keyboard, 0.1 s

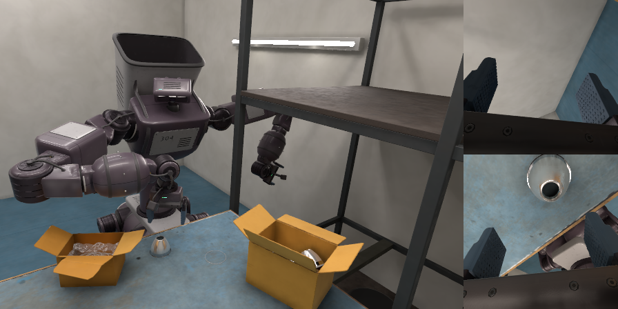R -181 524 881, 0 100 0, -100 0 1, 94. L 274 626 1560, 60 42 68, -41 89 -18, 94. Camera 633, 2 32 95, 100 -5 0

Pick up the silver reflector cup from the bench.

R> a5 f6 e1
